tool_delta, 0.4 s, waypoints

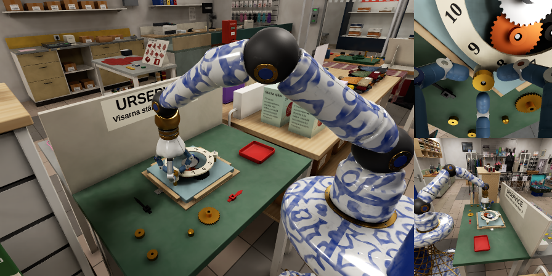R -121 481 609, 0 100 1, 87 1 -49, 38, tips 0 -27 133, 23 13 133, -23 13 133. Base. Camera 549, -1 49 87, 100 2 0

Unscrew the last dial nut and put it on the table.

R500501503499499505486t500506500i494496500m506496500 B500500500
